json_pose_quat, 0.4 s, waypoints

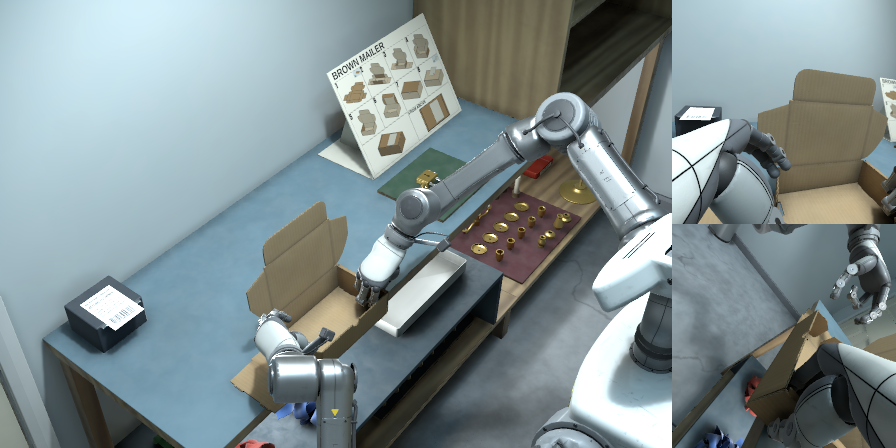R 651 -125 27, 26 -5 -96, -1 100 -5, 5, tips 17 39 134, 26 61 136, 6 60 135, -11 44 65. L 653 111 115, 12 -71 -70, -98 0 -17, 59, tips 12 -13 134, 25 -89 135, 7 -89 135, -10 -43 71. Base. Camera -103 887 1289, 49 -59 -64, -78 -63 -2
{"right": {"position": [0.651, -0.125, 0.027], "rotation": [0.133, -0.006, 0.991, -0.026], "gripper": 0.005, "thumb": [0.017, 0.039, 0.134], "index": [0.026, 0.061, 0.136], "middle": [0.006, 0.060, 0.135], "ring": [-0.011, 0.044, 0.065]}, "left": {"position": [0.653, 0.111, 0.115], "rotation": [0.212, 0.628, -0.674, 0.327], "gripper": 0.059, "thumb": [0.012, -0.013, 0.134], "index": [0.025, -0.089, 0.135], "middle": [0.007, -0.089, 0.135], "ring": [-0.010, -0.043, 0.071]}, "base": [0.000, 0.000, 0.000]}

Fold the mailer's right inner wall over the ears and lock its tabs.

{"right": {"position": [0.651, -0.125, 0.057], "rotation": [0.131, -0.008, 0.991, -0.027], "thumb": [0.016, 0.039, 0.134], "index": [0.025, 0.061, 0.136], "middle": [0.006, 0.062, 0.135]}, "left": {"position": [0.645, 0.115, 0.115], "rotation": [0.099, 0.631, -0.732, 0.236], "gripper": 0.061, "thumb": [0.012, -0.012, 0.134], "index": [0.025, -0.090, 0.135], "middle": [0.007, -0.090, 0.135], "ring": [-0.010, -0.044, 0.070]}}
